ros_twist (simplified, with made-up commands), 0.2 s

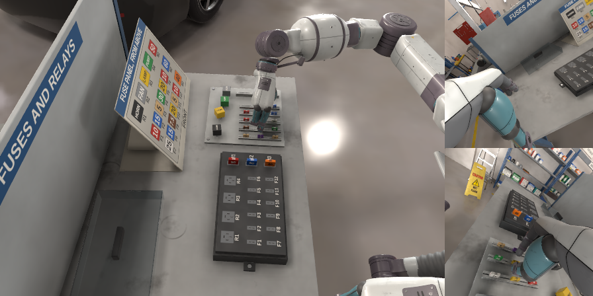R 630 -406 37, 3 10 -99, 26 96 10, 6, tips 22 39 153, 24 77 155, 9 54 93. L 501 248 288, 0 0 -100, -100 0 0, 119, tips 22 14 152, 30 -130 154, 6 -130 154. Camera 740 411 905, 1 -63 -77, -100 -4 1

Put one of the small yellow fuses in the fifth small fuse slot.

right_twist: {linear: {x: -0.002, y: 0.001, z: -0.049}, angular: {x: 0.00, y: 0.00, z: 0.00}}
right_gripper: {position: 0.006}
right_thumb: {thumb_x: 0.000, thumb_y: 0.000, thumb_z: 0.000}
right_index: {index_x: 0.000, index_y: 0.000, index_z: 0.000}
right_middle: {middle_x: 0.000, middle_y: 0.000, middle_z: 0.000}
left_twist: {linear: {x: 0.000, y: 0.000, z: 0.000}, angular: {x: 0.00, y: 0.00, z: 0.00}}
left_gripper: {position: 0.119}
left_thumb: {thumb_x: 0.000, thumb_y: 0.000, thumb_z: 0.000}
left_index: {index_x: 0.000, index_y: 0.000, index_z: 0.000}
left_middle: {middle_x: 0.000, middle_y: 0.000, middle_z: 0.000}
